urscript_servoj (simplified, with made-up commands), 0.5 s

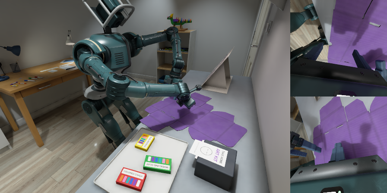R joints 78 31 -95 78 -60 46 -26, 531 -20 828, 2 70 -71, 83 -41 -38, 0. L joints 105 26 -125 102 117 -50 124, 403 58 825, -16 -26 -95, 90 -43 -4, 95. Torso joints 334. Base. Camera 640 -808 1278, -38 80 -46, 91 41 -3
right: servoj([1.3575, 0.5406, -1.6647, 1.3673, -1.0490, 0.8030, -0.4560])
right: rq_move(255)
left: servoj([1.8331, 0.4530, -2.1871, 1.7848, 2.0488, -0.8711, 2.1570])
left: rq_move(35)
set_torso([0.334])
set_base([0.000, 0.000, 0.0000])

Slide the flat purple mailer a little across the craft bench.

right: servoj([1.2813, 0.4965, -1.6533, 1.2791, -1.0322, 0.8083, -0.5680])
left: servoj([1.7701, 0.4193, -2.2243, 1.7644, 1.9875, -0.7973, 2.2139])
